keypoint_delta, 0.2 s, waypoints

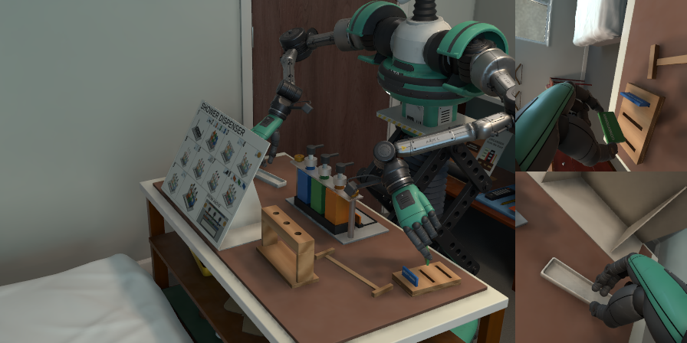R 19 749 1799, 0 100 0, -77 0 -64, 14, tips 15 33 124, 24 61 125, 6 61 125, -10 40 66, -22 39 60. L 360 715 1219, 53 85 -5, 7 1 100, 31, tips 15 -14 124, 16 -76 125, 6 -44 67, -9 -40 59, -21 -40 54. Base. Camera 1627, 0 40 92, 100 1 0

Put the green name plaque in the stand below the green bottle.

R500500500496500497503500503t500500500i500500500m499500500r500500501l500500500 L500494532502501450484501483t501485498i501515497m500500497r499499498l500500499 B500500500
